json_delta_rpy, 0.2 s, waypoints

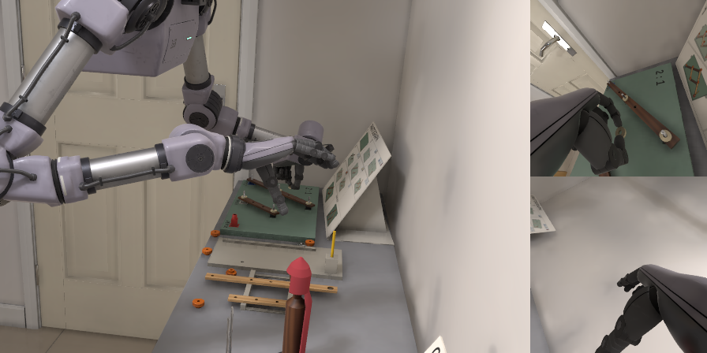R 350 -149 346, 70 8 -71, 60 48 64, 96, tips 15 -12 123, 26 105 124, 5 106 125, -16 106 122, -40 102 103. L 290 575 86, 0 0 -100, 59 -81 0, 6, tips 15 -30 108, 22 -58 109, 5 -45 64, -12 -42 57, -27 -39 53. Base. Camera 372 -1161 690, -9 95 -31, 99 11 6

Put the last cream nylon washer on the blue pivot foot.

{"right": {"position": {"x": 0.4, "y": -0.1, "z": 0.1}, "rotation": {"roll": 0.0, "pitch": -0.1, "yaw": 0.0}, "index": {"index_x": 0.0, "index_y": -0.1, "index_z": 0.0}, "middle": {"middle_x": 0.0, "middle_y": -0.1, "middle_z": 0.0}, "ring": {"ring_x": 0.0, "ring_y": -0.1, "ring_z": 0.0}}, "left": {"position": {"x": 0.5, "y": -0.2, "z": 0.1}, "rotation": {"roll": -0.1, "pitch": -0.1, "yaw": 0.0}, "grip": 0.00, "thumb": {"thumb_x": 1.5, "thumb_y": -4.4, "thumb_z": -1.9}, "index": {"index_x": 0.0, "index_y": 3.6, "index_z": -1.8}, "middle": {"middle_x": 0.0, "middle_y": 0.0, "middle_z": -0.1}, "ring": {"ring_x": 0.1, "ring_y": 0.0, "ring_z": -0.1}, "little": {"little_x": 0.2, "little_y": -0.1, "little_z": -0.1}}, "base": {"forward": -29.9, "left": 43.3, "turn_left": 0.0}}
